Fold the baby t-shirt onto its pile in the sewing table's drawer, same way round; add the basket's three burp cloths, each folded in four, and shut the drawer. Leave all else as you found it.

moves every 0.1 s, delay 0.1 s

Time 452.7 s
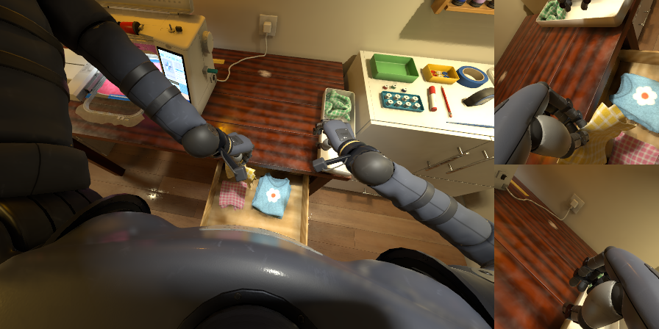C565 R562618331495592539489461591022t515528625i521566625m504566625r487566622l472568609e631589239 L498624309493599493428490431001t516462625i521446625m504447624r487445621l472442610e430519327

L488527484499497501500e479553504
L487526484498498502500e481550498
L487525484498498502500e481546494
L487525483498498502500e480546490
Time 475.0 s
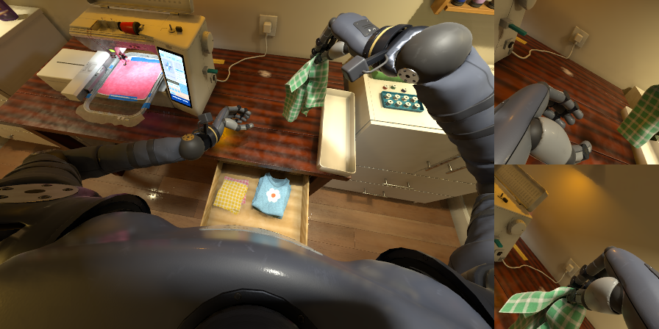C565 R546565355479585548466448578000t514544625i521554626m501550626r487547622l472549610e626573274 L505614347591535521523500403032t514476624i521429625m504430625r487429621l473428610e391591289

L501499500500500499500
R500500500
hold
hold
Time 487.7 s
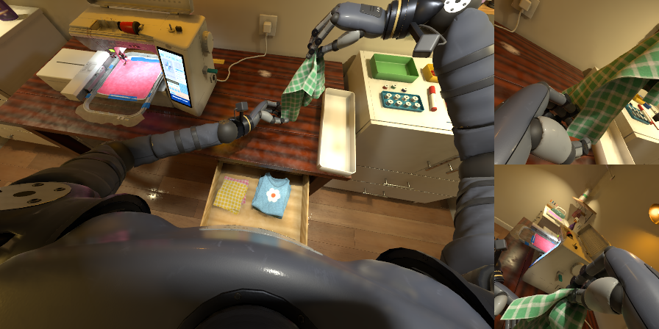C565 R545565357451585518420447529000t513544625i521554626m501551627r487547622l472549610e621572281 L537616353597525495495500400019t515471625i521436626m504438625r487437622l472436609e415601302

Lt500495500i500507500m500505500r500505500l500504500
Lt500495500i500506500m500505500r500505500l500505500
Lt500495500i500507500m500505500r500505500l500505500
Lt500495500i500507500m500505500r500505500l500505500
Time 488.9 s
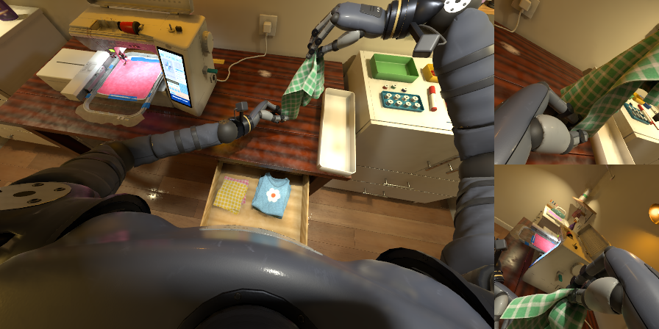C565 R545565357451585518420447529000t513544625i521554626m501551627r487547622l472549610e621572281 L537616353597525495495500400000t514461625i520450626m504452626r487453622l473451609e415601302

Lt506460478
hold
hold
hold
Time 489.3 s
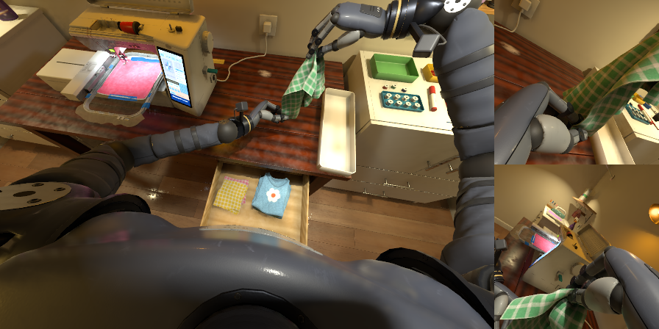C565 R545565357451585518420447529000t513544625i521554626m501551627r487547622l472549610e621572281 L537616353597525495495500400000t515459625i521449626m503454625r487453622l473451609e415601302

hold
hold
R501500499 L497498501501501502500
R503500499499501500500 L493495502503502504500
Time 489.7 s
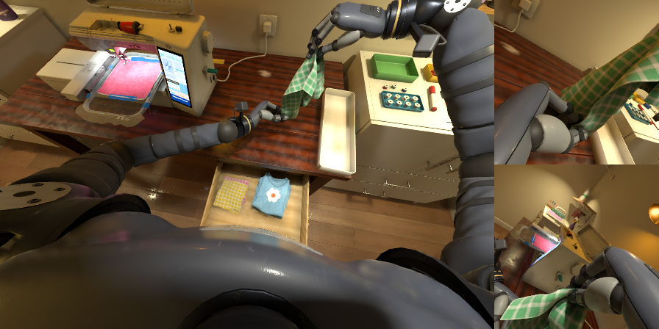C565 R545565357451585518420447529000t513544625i521554626m501551627r487547622l472549610e621572281 L537616353597525494494500400000t515459625i521449626m503454625r487453622l473451609e415601302

R505501498499503500500 L488493503504502505500
R506501498499503500500 L485490503505503507500
R507502497499504501500 L482486504507504509500
R507503496499505501500 L480483506509504510500
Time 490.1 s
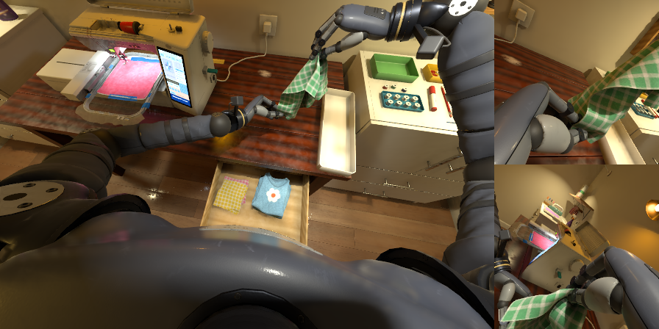C565 R547565356451585519421448533000t513544625i521554626m501551627r487547622l472549610e622572280 L531613354594535493490507401000t515459625i521449626m503454625r487453622l473451609e410593306

R507504496498505501500 L480481505509505511500
R506505497498505501500 L481480504509505512500
R505506497499505501500 L482480504509505512500
R504506497499505501500 L484480504508505511500
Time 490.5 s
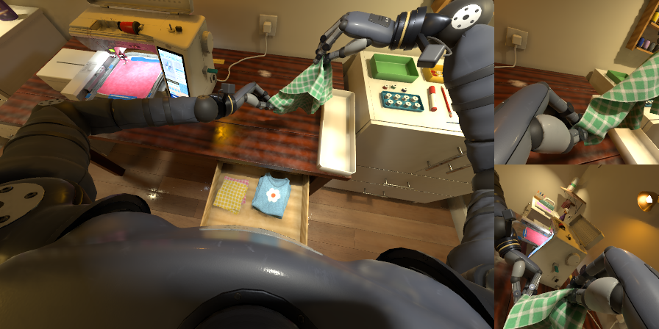C565 R550568355452585521425448541000t514544625i521554626m501551627r487547622l472549610e625573275 L522605357586551493481518403000t515458625i521449626m503454625r487453622l473451609e402575312

R504506497498505501500e507498490 L487479503508505511500e493453508
R503507497498505501500 L490478502509505511500e497454507
R502507497499505501500 L493477502509505512500
R501508497498505501500 L496477501509504512500m502509495
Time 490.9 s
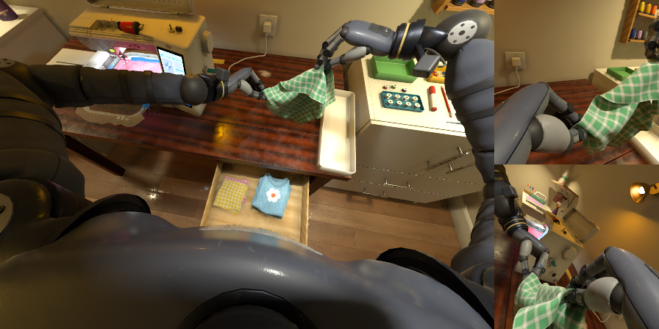C565 R551571354452585522430448548000t514544625i521554626m501551627r487547622l472549610e628573271 L516597358575566495471526408000t515458625i521449626m503454625r487453622l473451609e398555315

R500509497497506502500 L499476500510503511500
R499509498496507503500 L501476498511502510500
R498510498495507503500 L502474498511501510500m500510494
R498512498494507504500 L502473498511500510500e508467500
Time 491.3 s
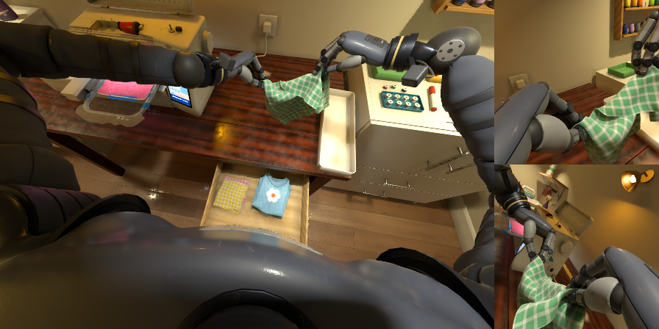C565 R551575353451584523436448557000t514544625i521554626m501551627r487547622l472549610e630574267 L515586358563577503462535414000t515458625i521449626m506453625r487453622l473451609e400539316

R497513498494507504500 L501473498512500509500e508468498
R497514498494507504500 L501472498512500509500
R495516497494507504500 L501470498512500510500
R494516498494508504500 L501470498512500510500
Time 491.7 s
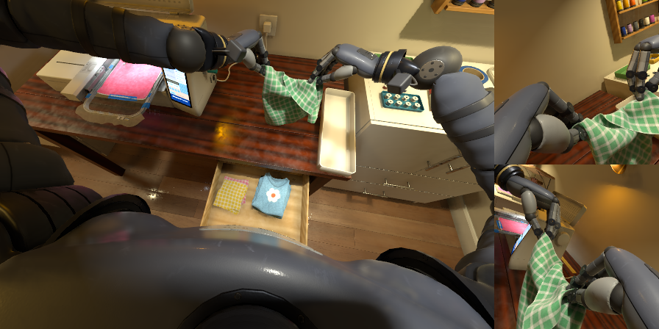C565 R550581352448583520446450568000t514544625i521554626m501551627r487547622l472549610e631575264 L515574358551584518457544421000t515458625i521449626m504454625r487453622l473451609e403525315

R494517498494508504500 L502469497512500509500
R493518498495507504500 L502469497511500509500e510468490
R494516499495506503500 L501473497510500508500e510469489
R494513499496505503500 L501477498508500507500e507476490
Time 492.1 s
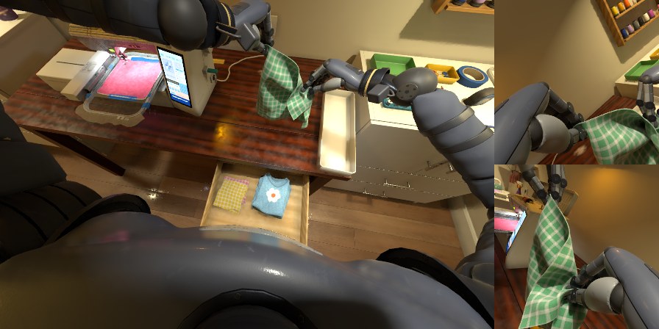C565 R547588351446582519457454578000t514545625i521554626m501551627r487547622l472549610e631577262 L515561358539586533450550429000t515458625i521449626m504454625r487453622l473451609e407511312

R495510499497504502500 L500482499506500505500e505484493
R496508499498503501500 L500488499504500504500
L500494499502500502500
hold
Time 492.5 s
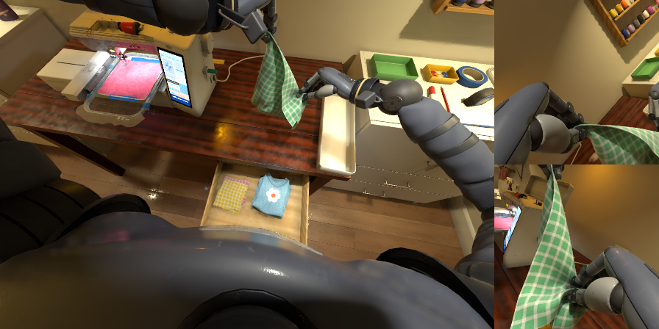C565 R545593351444581518463456582000t514545625i521554626m501551627r487547622l472549610e630579261 L515554357533586540446552433000t515457624i521449626m504454625r487453622l473451609e409503308

L500499500
hold
hold
Rt505531485i499483492m503492494r500504500l499504500
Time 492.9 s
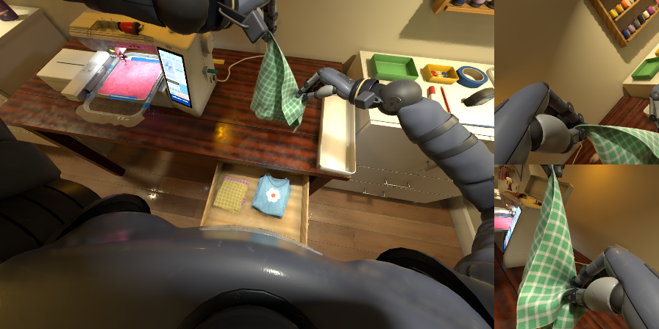C565 R545593351444581518463456582000t514545625i521554626m501551627r487547622l472549610e630579261 L515554357533585540447552433000t515457624i521449626m504454625r487453622l473451609e409503308

R500501500t503505496i500502499m502507499r500511501l498511501
Rt501485500i499510499m502517500r500520501l500521500
Rt501480500i498517500m501517499r500520501
Rt500473500i498516499m501514499r501512499
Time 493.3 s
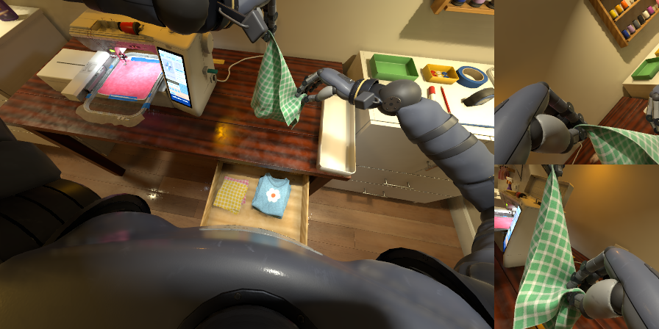C565 R545593351444581518463456582007t515539624i522561626m503563626r487562623l471565610e630579261 L515554357533585540447552433000t515457624i521449626m504454625r487453622l473451609e409503308

Rt500486500i499508500m501506499r500506499l501506499
Rt499495500
Rt500501500i500499500
hold
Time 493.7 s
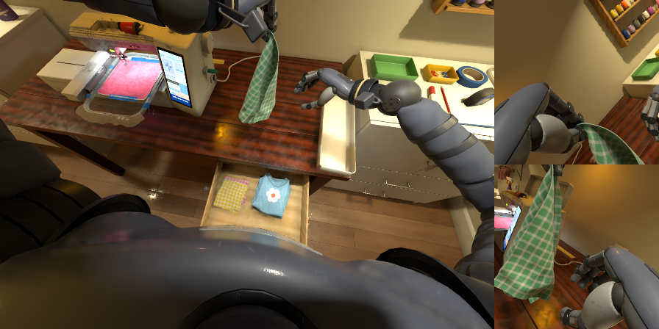C565 R545593351444581518463456582036t515521624i521572626m504572625r487571622l472573609e630579261 L515554357533585540447552433000t515457624i521449626m504454625r487453622l473451609e409503308

Ri500499500
hold
hold
hold
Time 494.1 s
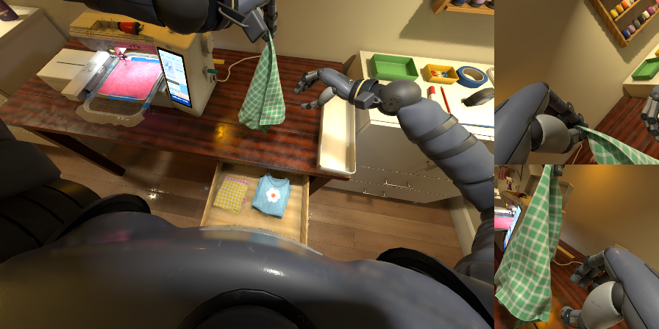C565 R545593351444581518463456582035t515522624i521571626m504572625r487572622l472574609e630579261 L515554357533585540447552433000t515457624i521449626m504454625r487453622l473451609e409503308

hold
hold
hold
hold
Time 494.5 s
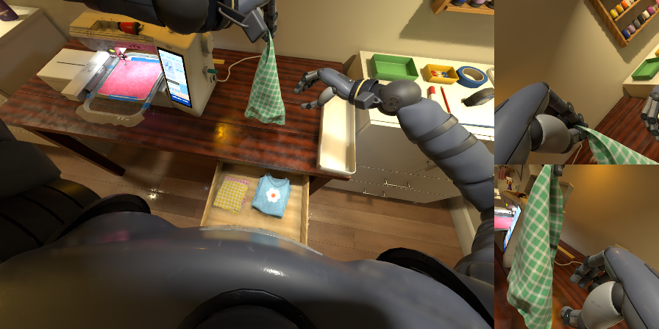C565 R545593351444581518463456582034t515522624i521571626m504572625r487572622l472574609e630579261 L515554357533585540447552433000t515457624i521449626m504454625r487453622l473451609e409503308

hold
hold
hold
hold
